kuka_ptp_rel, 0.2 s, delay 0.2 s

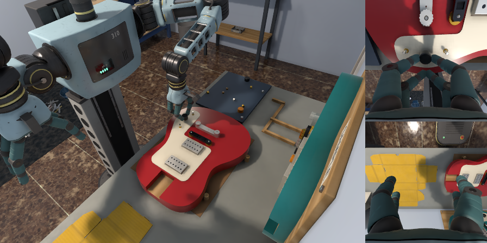R joints 0 109 28 113 -61 107 122, 354 -361 321, 0 0 -100, 0 100 0, 112, tips 19 -66 131, 19 66 131, -19 66 131, -19 -66 131. L joints 100 36 -110 127 -92 74 -1, 337 80 69, 0 0 -100, -2 -100 0, 17, tips 18 15 131, 19 -18 131, -19 -5 130, -19 5 130. Torso joints 675. Base. Camera 776 -415 684, -47 53 -71, 80 60 -7

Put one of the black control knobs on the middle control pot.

R: PTP_REL {A1 -0.06, A2 0.06, A3 0.01, A4 -0.04, A5 0.02, A6 -0.04, A7 -0.02}
L: GRIP(2.9)
